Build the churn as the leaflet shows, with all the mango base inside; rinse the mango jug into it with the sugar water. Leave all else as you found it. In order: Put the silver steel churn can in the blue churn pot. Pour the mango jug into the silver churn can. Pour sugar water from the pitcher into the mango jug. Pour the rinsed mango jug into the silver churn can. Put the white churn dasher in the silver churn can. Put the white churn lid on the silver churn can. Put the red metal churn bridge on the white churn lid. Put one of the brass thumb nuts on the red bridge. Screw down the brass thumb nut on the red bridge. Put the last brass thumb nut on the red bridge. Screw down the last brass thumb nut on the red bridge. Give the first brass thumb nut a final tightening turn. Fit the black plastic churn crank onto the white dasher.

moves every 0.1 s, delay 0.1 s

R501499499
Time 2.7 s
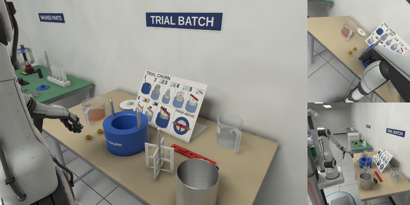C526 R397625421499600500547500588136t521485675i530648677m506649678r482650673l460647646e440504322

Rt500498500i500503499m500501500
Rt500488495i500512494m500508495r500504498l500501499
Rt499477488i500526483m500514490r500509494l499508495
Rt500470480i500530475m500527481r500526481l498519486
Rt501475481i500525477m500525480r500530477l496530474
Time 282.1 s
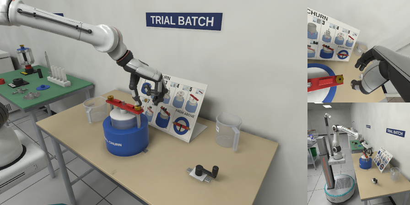C526 R496595437499600500594501533046t521532677i533600678m509600678r486557594l470556585e370507408

R544510468500488499500
R543510469500488499500
R543510469501488499500
R542509470501488499500
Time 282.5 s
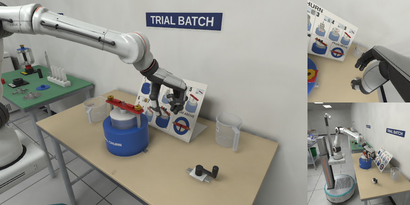C526 R516600423499600500586501551046t521532677i533600678m509600678r486557594l470556585e392516404

R541510470500488499500
R539514472500489499500
R534519475501490499500
R527527480501490498500
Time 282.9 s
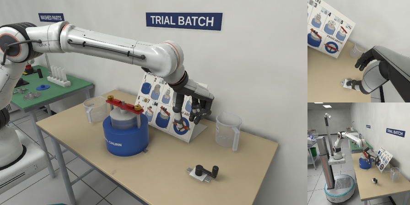C526 R534605411498600500575501566046t521532677i533600678m509600678r486557594l470556585e413534397

R519537486500491498500
R510542493500493499500
R504544497500495500500
R500542499500496499500
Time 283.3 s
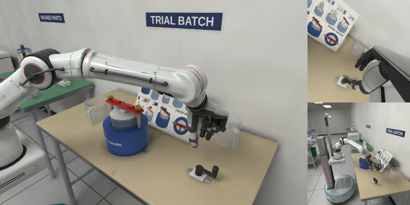C526 R541622405499600500566501575046t521532677i533600678m509600678r486557594l470556585e423549393

R498540500500496499500
R498527500500497499500
R499511500
R499499500
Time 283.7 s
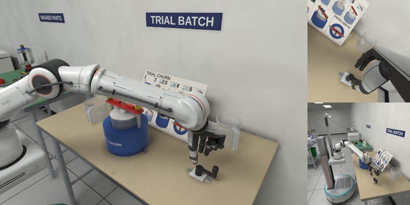C526 R541637405500600500562500578046t521532677i533600678m509600678r486557594l470556585e425553393

hold
hold
hold
hold
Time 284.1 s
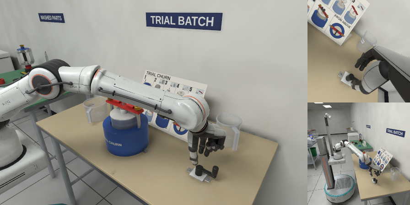C526 R541637405500600500562500578046t521532677i533600678m509600678r486557594l470556585e425553393

R498498501
hold
hold
R499499500
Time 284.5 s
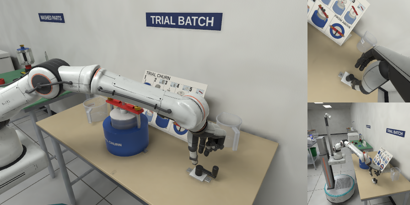C526 R541636405500600500562500578046t521532677i533600678m509600678r486557594l470556585e424552393

hold
R499504500
R501521500
R502534500
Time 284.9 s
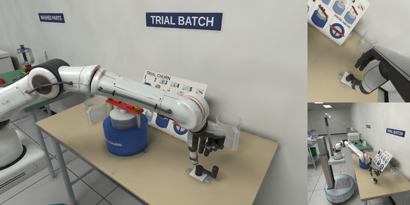C526 R541638405500600500562500578046t521532677i533600678m509600678r486557594l470556585e425554393

R501534500
R500522500
R499510500
hold
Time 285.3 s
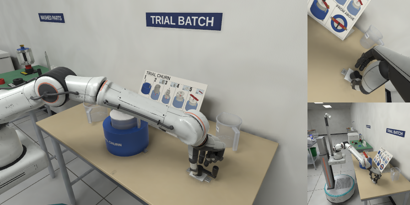C526 R542651405499600500562500578046t521532677i533600678m509600678r486557594l470556585e428559392

hold
R499499500
Rt500501500i500499500m500499500
Rt500505500i500495500m500495500
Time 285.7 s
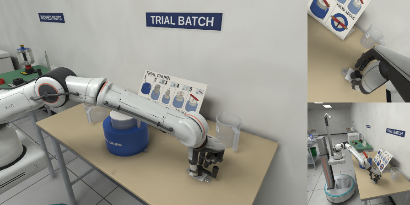C526 R542652405500600500562500578046t521532677i533600678m509600678r486557594l470556585e428559392

hold
Rt500505500i500495500m500495500
Rt500504500i500495500m500495500
Rt500504500i500495500m500495500
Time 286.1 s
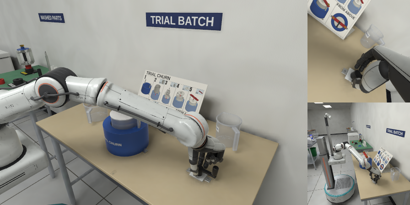C526 R542652405500600500562500578036t521538677i533595678m509595678r486557594l470556585e428559392

Rt500504500i500495500m500495500
Rt500504500i500495500m500495500
Rt500504500i500495500m500495500
Rt500504500i500495500m500495500
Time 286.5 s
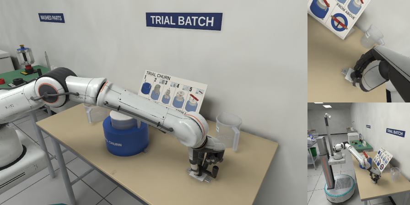C526 R542652405500600500562500578025t522542677i533589678m509588678r486557594l470556585e428559392

Rt500501500i500499500m500499500
Rt501513496i499494498m499495498r500500497l501500498
Rt502525492i498489496m499490495r500500496l501500496
Rt503532489i498485495m499486494r500500496
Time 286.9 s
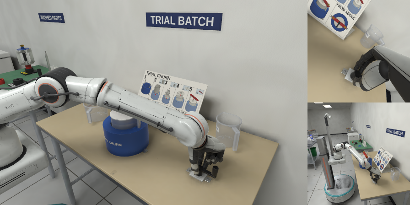C526 R542652405500600500562500578022t522544677i534587678m509587678r486557593l470556584e428559392

Rt503529490m500486494r500500496l501501496
Rt503529490i497484495m500485494r500500496l501501496
Rr500500496
Rr500501496l500501497
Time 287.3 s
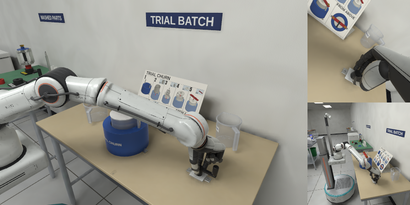C526 R542652405500600500562500578020t522545676i534586678m509586678r486557587l470557579e428559392

Ri497484494r499501496l500501497
hold
R499492499r499501496l500501497
R499483499
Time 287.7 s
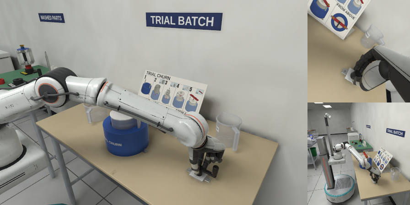C526 R542651405500600500562500578020t522545676i533586678m509586678r486558583l470558576e427559392

R499474500r500502498l500501497
R498471500500502500500
R499463500500506500500r500502499
R499452500499509500500
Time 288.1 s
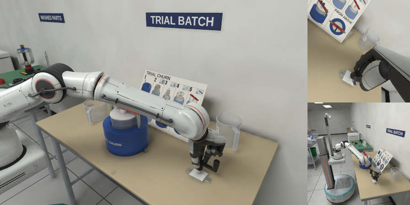C526 R542641405500600500564500577020t522545676i533586678m509586678r486559580l469559573e425552393

R499446500499510500500
R499447500499511500500
R497447501499512500500
R494447504499513500500
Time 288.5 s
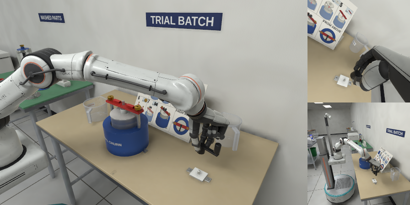C526 R542618405500600499576500565020t522545676i533586678m509586678r486560580l469559572e418540395

R489449508499514500500
R482454512499516500500
R475461517499517500500
R469470521499517500500
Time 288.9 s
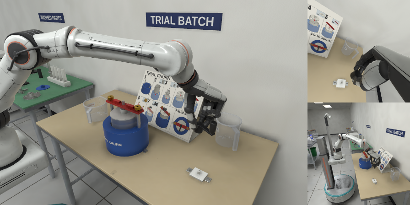C526 R537597409500600499589501545020t522545676i533586678m509586678r486560580l469559572e404525401

R465480525498518500500
R461486527498518500500
R458492529498517501500
R457496530499517501500
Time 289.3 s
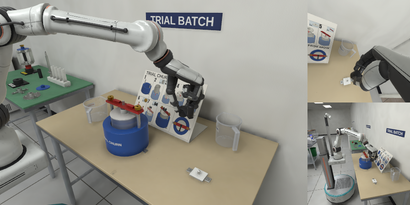C526 R521589420500600498598500519020t522545676i533586678m509586678r486560580l469559572e384512408

R456497532499518501500
R456497531498518501500
R457498530498517501500
R457498530498517501500
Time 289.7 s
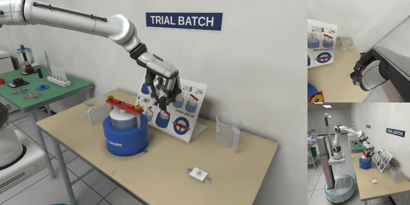C526 R502588434500600497600500491020t522545676i533586678m509586678r486560580l469559572e367506411

R456497531498518502500
R457497531499518502500
R457498530499518502500
R457498530499517502500
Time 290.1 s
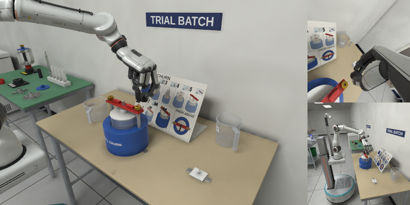C526 R483587447499600497593500464020t522545676i533586678m509586678r486560580l469559572e358505412

R457499531498518502500
R457499531498518502500
R467507524499513502500
R482518513500507503500
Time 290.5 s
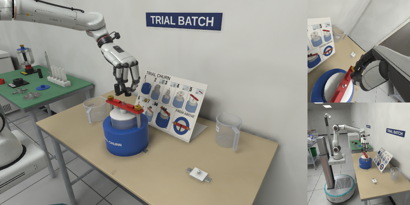C526 R465587460499600496581498441020t522545676i533586678m509586678r486560580l469559572e357505414

R493519504500503503500
hold
R499501500
hold
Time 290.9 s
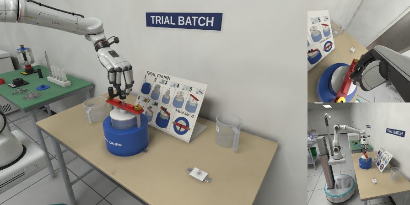C526 R462592462497600496578500438020t522545676i533586678m509586678r486560580l469559572e358505416

hold
hold
hold
R500500498
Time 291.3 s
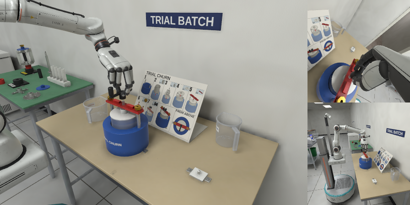C526 R461592463496600496578500438020t522545676i533586678m509586678r486560580l469559572e358505416

hold
hold
R500502500
R500506501500501500500
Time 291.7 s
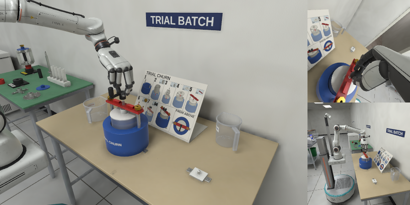C526 R462593462496600496578500438020t522545676i533586678m509586678r486560580l469559572e358505416

R500507501
R499507500
R499507499
R499508499
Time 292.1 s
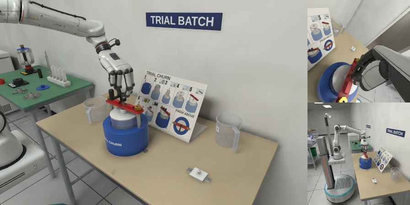C526 R462596463496600496578500437020t522545676i533586678m509586678r486560580l469559572e359505417

R500510500
R500509500
R499505500
hold
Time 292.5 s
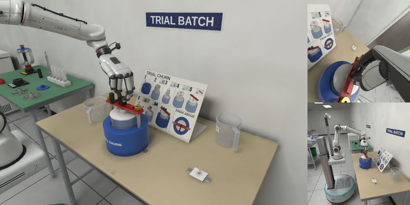C526 R462600463496600496578500437020t522545676i533586678m509586678r486560580l469559572e360506418

hold
Rt502523493i498489496m499489495r500501499
Rt501508498i499496499m500496498
Rt500499500i500501500m500501500r500499500
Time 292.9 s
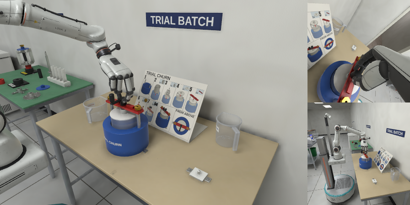C526 R462600463496600496578500437020t522545676i534586678m509586678r486561580l469559572e360506418

Rt500499500i500501500m500501500r500499500
Rt500498500i500501500m500502500
R500500499t500498500i500502500m500502500
Rt500495500i500506500m500507500r500500502l500499502
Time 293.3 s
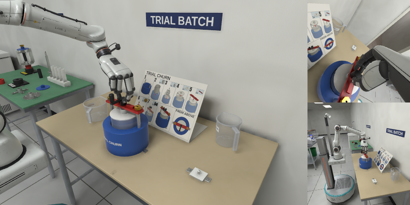C526 R462600463496600496578500437025t522542677i534589678m509589678r486560580l469559572e360506418

Rt500490500i500512500m500513500r500499502
Rt500490500i500512500m500513500r500498509l501497507
Rm500508500r500498506l501498505
Rm500502500l501497505
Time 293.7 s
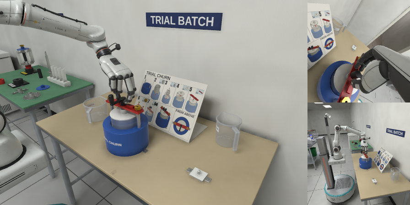C526 R462600463496600496578500437047t521533677i534601678m509602678r486558585l469557577e360506418

Rr500500503l501498504
hold
Rr500500503
Rr499500503l500501502
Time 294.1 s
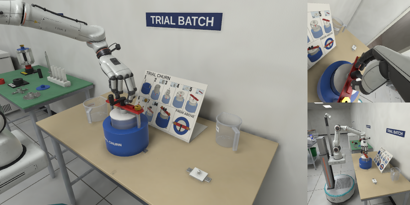C526 R462600463496600496578500437050t521531677i534602678m509602678r486557590l470554582e360506418

Rr499500503
Rr500500503l500501502
R499496500
R499481500
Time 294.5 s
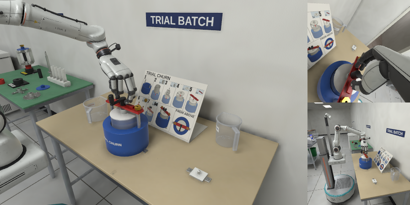C526 R462600463496600496578500437050t521531677i534602678m509602678r486557593l469555584e360506418

R500464499
R498455497
R495455493
R486461481
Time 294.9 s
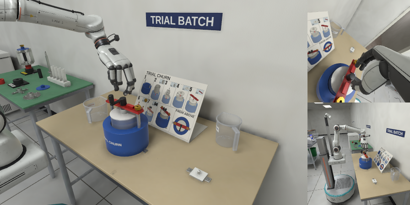C526 R461585462497600496578500437050t521531677i534602678m509602678r486557594l470555584e356505414

R477471470
R473477466
R476480469
R486489481
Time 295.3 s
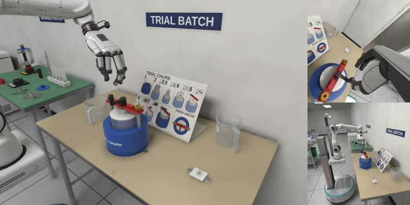C526 R452572450497600497578500437050t521531677i534602678m509602678r486557594l470555584e343504403

R495497493
hold
hold
hold
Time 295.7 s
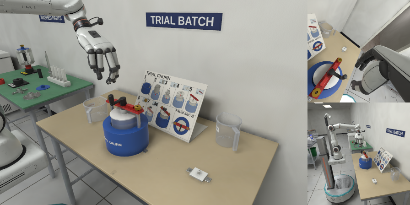C526 R449570447496600496578500437050t521531677i534602678m509602678r486557594l470555584e342504402

hold
hold
hold
hold
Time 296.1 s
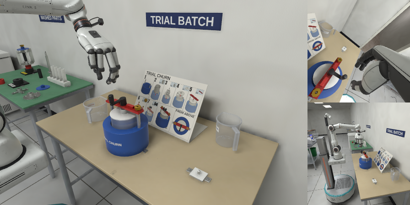C526 R449570447496600496578500437050t521531677i534602678m509602678r486557594l470555584e342504402

hold
hold
hold
hold
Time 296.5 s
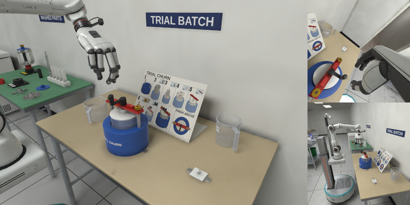C526 R449570447496600496578500437050t521531677i534602678m509602678r486557594l470555584e342504402

hold
hold
hold
hold
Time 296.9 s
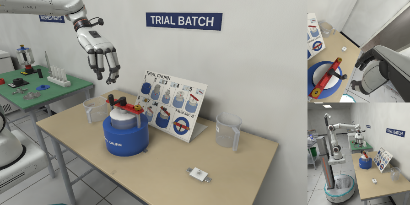C526 R449570447496600496578500437050t521531677i534602678m509602678r486557594l470555584e342504402

hold
